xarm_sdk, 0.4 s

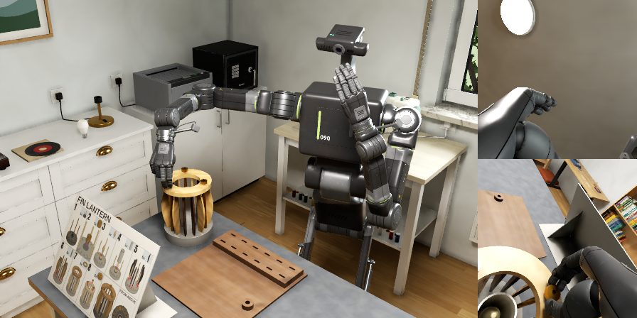R 419 -496 1080, 0 0 -100, 95 31 0, 17, tips 14 30 124, 24 63 125, 7 62 126, -9 41 57, -21 41 52. L 220 38 1453, -58 -62 53, -64 -4 -76, 96, tips 15 12 123, 21 -106 124, 4 -106 125, -13 -107 122, -28 -104 102. Base. Camera 1668 295 1885, -83 -35 -44, -39 92 0
right.set_servo_cartesian([418.8, -496.4, 1080.4, -179.9, -0.1, 108.3])
right.set_gripper_position(148)
right.move_thumb(14.2, 30.5, 124.2)
right.move_index(23.8, 62.5, 125.0)
right.move_middle(6.6, 61.7, 125.8)
right.move_ring(-9.4, 41.3, 57.3)
right.move_little(-21.3, 40.6, 51.9)
left.set_servo_cartesian([220.4, 37.9, 1453.3, -55.4, -22.0, 122.1])
left.set_gripper_position(850)
left.move_thumb(15.1, 12.0, 123.1)
left.move_index(21.1, -105.7, 124.2)
left.move_middle(4.0, -106.2, 125.3)
left.move_ring(-12.5, -106.9, 121.5)
left.move_little(-28.1, -104.4, 102.2)
base.move(0.0, 0.0, 0.0)

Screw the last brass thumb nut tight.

right.set_servo_cartesian([419.7, -495.5, 1080.3, -180.0, 0.1, 66.4])
right.set_gripper_position(16)
right.move_thumb(16.3, 43.9, 120.3)
right.move_index(22.8, 57.7, 123.7)
right.move_middle(6.1, 53.6, 122.6)
right.move_ring(-10.0, 41.8, 56.4)
right.move_little(-21.0, 40.6, 51.8)
left.set_servo_cartesian([220.4, 37.9, 1453.3, -55.4, -22.1, 122.1])
base.move(-0.1, 0.0, 0.0)
